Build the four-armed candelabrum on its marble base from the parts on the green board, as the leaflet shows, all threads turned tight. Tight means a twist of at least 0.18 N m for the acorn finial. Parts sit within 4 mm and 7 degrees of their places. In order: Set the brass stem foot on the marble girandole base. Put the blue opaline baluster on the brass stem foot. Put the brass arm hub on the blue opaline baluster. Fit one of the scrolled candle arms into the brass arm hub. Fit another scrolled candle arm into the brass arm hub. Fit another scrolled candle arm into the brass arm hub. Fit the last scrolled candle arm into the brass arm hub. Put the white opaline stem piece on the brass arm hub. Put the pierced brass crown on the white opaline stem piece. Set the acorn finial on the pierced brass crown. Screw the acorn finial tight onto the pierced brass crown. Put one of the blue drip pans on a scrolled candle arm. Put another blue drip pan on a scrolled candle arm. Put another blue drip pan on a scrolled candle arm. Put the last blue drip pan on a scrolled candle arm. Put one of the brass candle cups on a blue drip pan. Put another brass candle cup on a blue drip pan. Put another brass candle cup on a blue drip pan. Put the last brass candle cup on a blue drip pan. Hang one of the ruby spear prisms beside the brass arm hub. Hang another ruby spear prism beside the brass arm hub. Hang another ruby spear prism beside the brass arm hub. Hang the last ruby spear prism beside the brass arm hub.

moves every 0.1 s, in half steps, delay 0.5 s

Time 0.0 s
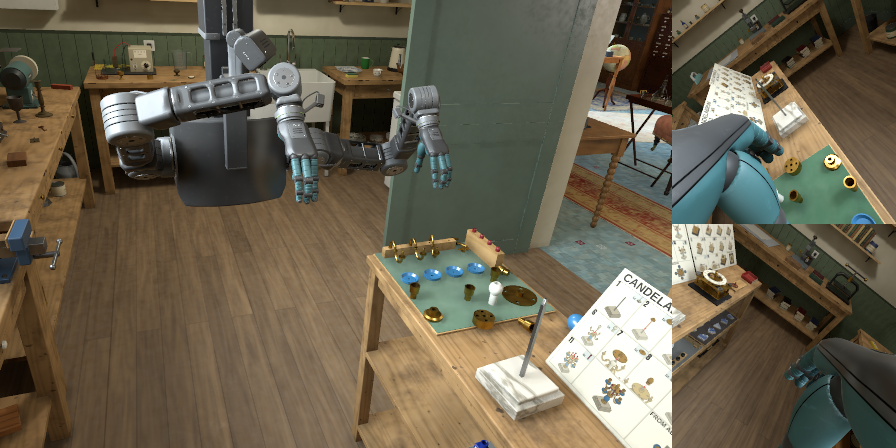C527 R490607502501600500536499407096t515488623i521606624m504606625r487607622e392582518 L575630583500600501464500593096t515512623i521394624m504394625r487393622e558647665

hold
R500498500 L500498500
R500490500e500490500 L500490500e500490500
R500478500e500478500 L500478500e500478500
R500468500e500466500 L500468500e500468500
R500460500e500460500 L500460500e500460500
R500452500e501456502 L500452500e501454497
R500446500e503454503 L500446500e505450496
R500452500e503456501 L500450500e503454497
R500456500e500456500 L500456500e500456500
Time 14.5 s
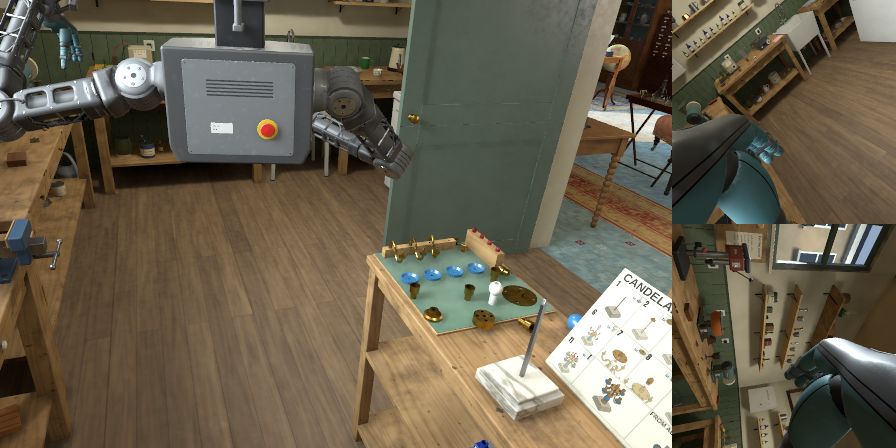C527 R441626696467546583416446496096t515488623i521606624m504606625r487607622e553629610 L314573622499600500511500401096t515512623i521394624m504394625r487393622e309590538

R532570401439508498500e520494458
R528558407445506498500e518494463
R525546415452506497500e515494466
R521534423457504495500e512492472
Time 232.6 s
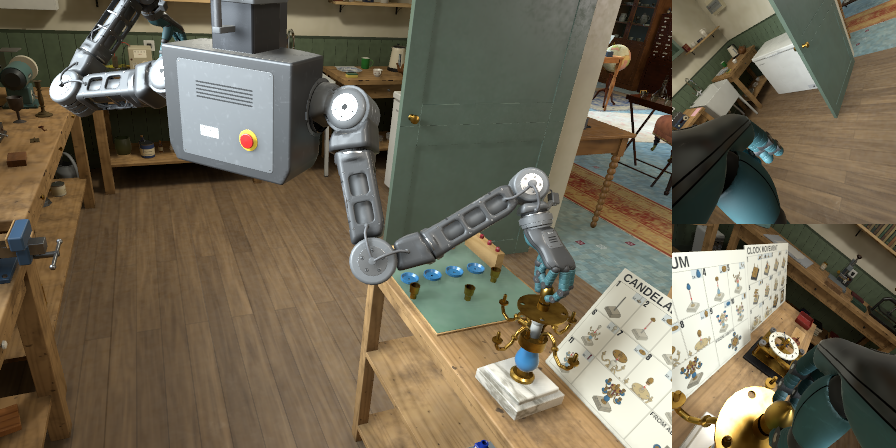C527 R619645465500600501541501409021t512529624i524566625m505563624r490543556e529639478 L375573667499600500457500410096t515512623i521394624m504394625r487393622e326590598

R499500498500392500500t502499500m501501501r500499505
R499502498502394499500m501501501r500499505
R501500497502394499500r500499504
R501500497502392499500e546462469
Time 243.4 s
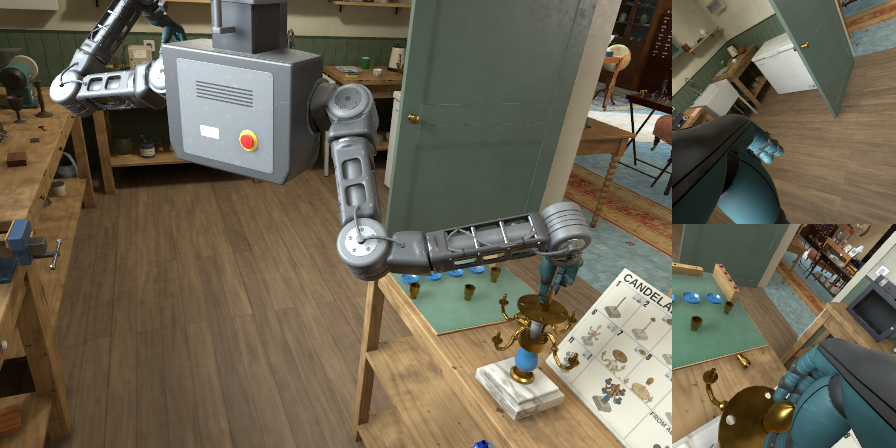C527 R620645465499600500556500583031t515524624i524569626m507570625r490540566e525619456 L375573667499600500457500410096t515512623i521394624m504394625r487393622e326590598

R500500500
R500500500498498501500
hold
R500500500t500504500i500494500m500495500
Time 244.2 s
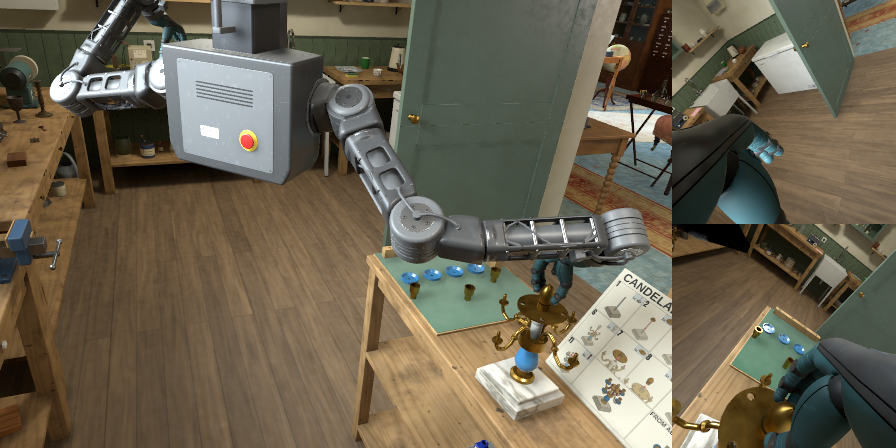C527 R620645465499600501473499596031t515524624i524569626m507570625r490540566e545607455 L375573667499600500457500410096t515512623i521394624m504394625r487393622e326590598

R499500498500570500500t501512496i499492497m499492497r500501498
R500502500499592498500t502520493i498487496m499487495r500500497
R500500500499604498500t502521493i498487496m499487495r500500497
R500500500500606500500t502521493i497487496m500487495r500500497
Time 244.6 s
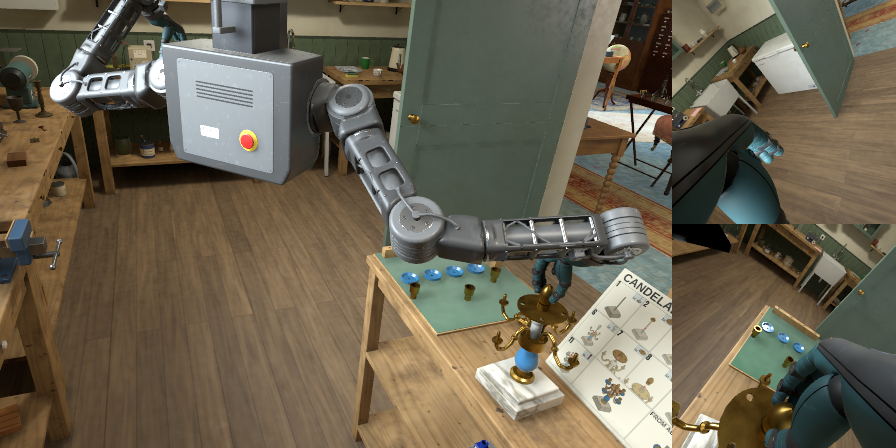C527 R620645465499600500475499597023t515527624i524565626m507566626r490540566e545607455 L375573667499600500457500410096t515512623i521394624m504394625r487393622e326590598

R502500499500606500500r500500497
R501500497499608498500r500500497
R499500498499608498500t501522492r500501497e441540530
R499500498500606500500
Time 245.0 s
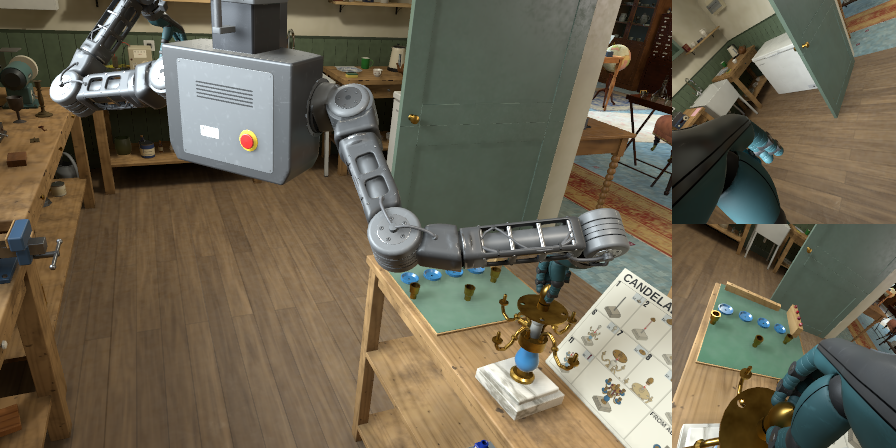C527 R620645465499600500521500598020t516530623i524564625m506566625r490541564e534614455 L375573667499600500457500410096t515512623i521394624m504394625r487393622e326590598

R499500498500606500500r500501498
R499500498500606500500
R499500498498606501500i498487496r500501498e522540541
R499502496498606501500
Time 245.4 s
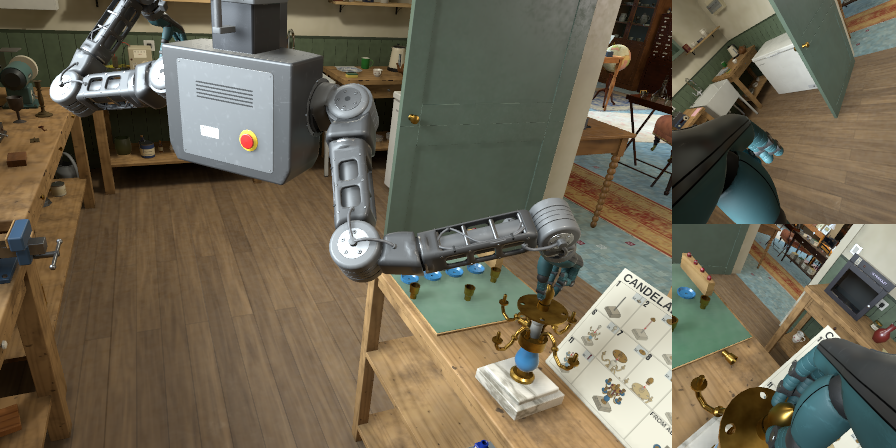C527 R620645465499600500583501556019t516530624i524563625m507565625r490540560e518623458 L375573667499600500457500410096t515512623i521394624m504394625r487393622e326590598

R499502496498608501500
R499500496498604501500
R499500496499588503500e567512530
R497500497499566503500
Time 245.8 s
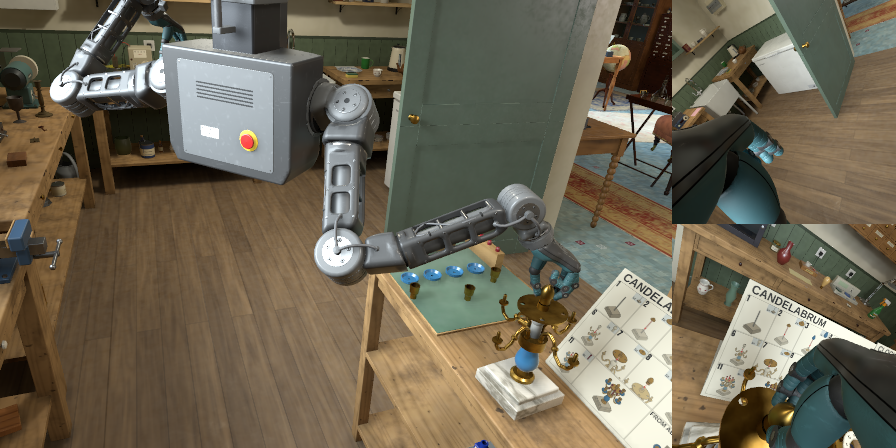C527 R620645466500600501599501484019t516530624i524563625m507566625r490542557e513630464 L375573667499600500457500410096t515512623i521394624m504394625r487393622e326590598

R497500497499538503500
hold
hold
R497500499500500500500
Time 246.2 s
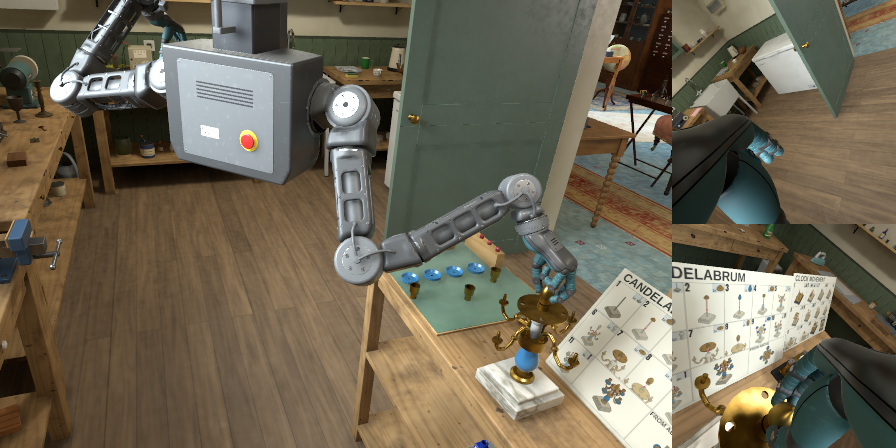C527 R620645466500600501561501421019t516530624i524563625m507565625r490542556e524637474 L375573667499600500457500410096t515512623i521394624m504394625r487393622e326590598

hold
hold
hold
R497500497501494502500t500518494i498490497m499489496r500501500
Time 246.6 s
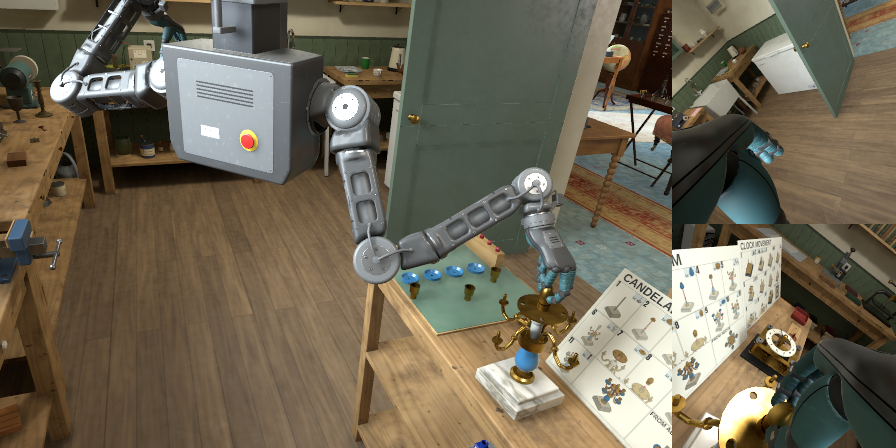C527 R620645466500600501533501406019t516530624i524563625m507565625r490542556e531638477 L375573667499600500457500410096t515512623i521394624m504394625r487393622e326590598

R497500497501488502500t500508498i499496499m500495499
R497500497499472503500t500499500i500501500m500501500r500499500
R497500497498454501500t499498500i500503500m500503500r500499500
R497500497500428500500t499496500i500504500m500505500
R497500499500406500500e429480461
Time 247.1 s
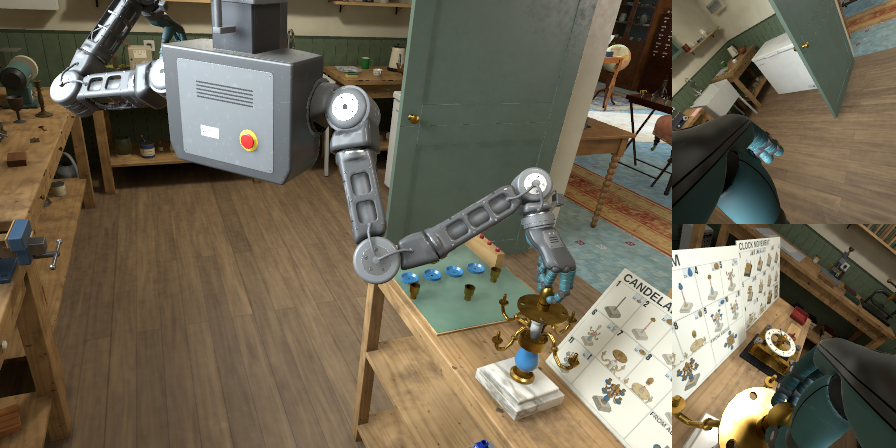C527 R620645466501600501533500405019t516530624i524563625m507565625r490542556e531638477 L375573667499600500457500410096t515512623i521394624m504394625r487393622e326590598

R498500501500394500500m500501500
R500500500502390499500t499499500i500502500r500499504
R500500500502390499500t499500500
R500498500501392497500
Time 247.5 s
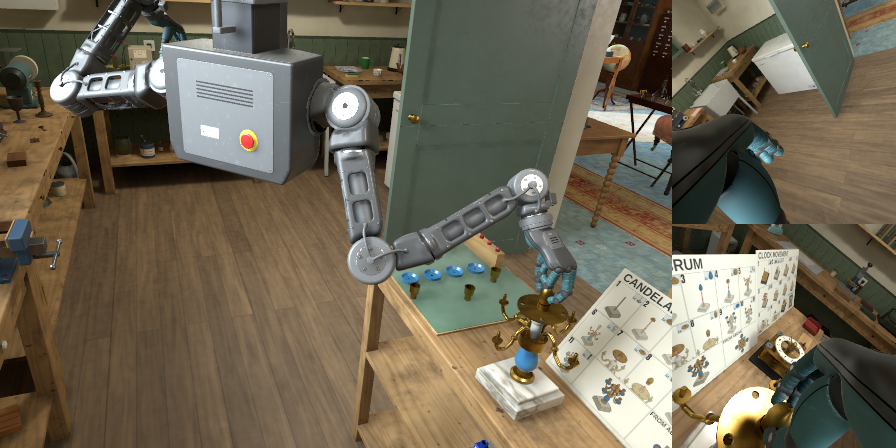C527 R620645465500600500549500413024t517527624i524565626m507566625r490542556e527638475 L375573667499600500457500410096t515512623i521394624m504394625r487393622e326590598

R502496499501392497500r500499504
R502496499504392499500
R504496499504392499500e547462471
R502498499501392497500r500500502
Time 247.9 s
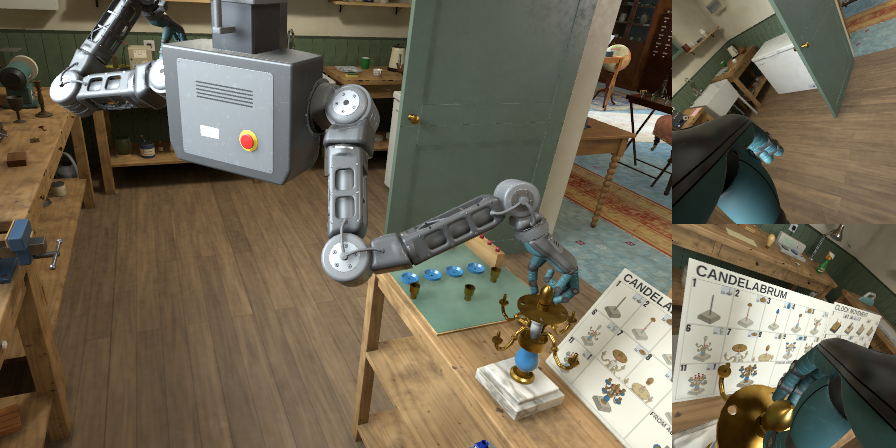C527 R619645465498600500593501464029t516525624i524568626m507570625r490542557e515633467 L375573667499600500457500410096t515512623i521394624m504394625r487393622e326590598

R502498499501394497500
R502498499502394499500
R504498499502394499500r500500501
R502498499500398500500r500500501
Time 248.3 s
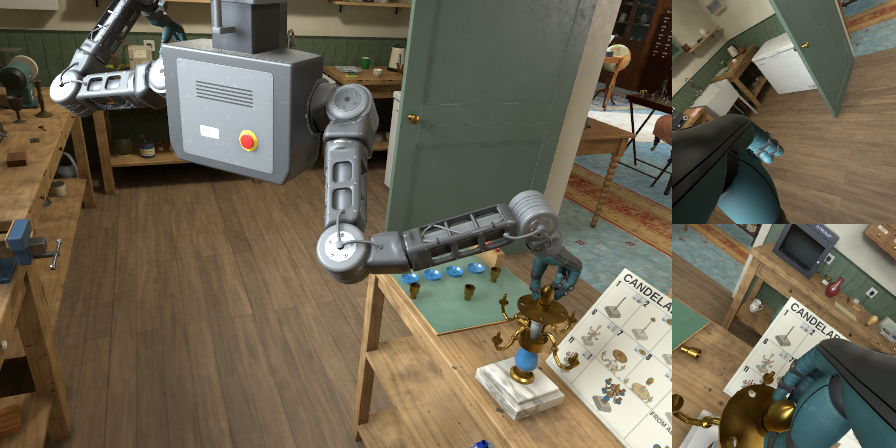C527 R619645465498600500592502539030t516525624i524569626m507569625r490540562e515624458 L375573667499600500457500410096t515512623i521394624m504394625r487393622e326590598

R500500500500414500500i499500500r500500501
R500500500500434500500r500500501
R500500500500464500500
hold
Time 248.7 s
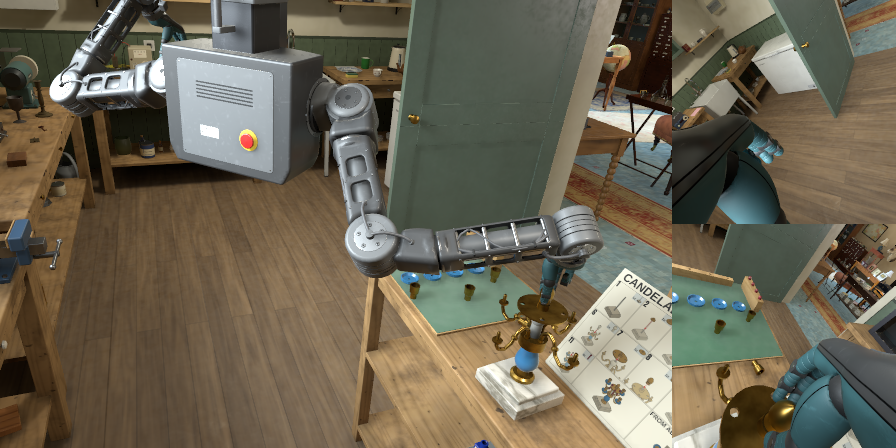C527 R620645465499600500540500592030t516525624i524569626m507569625r490540564e529615454 L375573667499600500457500410096t515512623i521394624m504394625r487393622e326590598

R500500500498498501500
hold
Rt499504501i500494500m500495500
R500500500500504500500
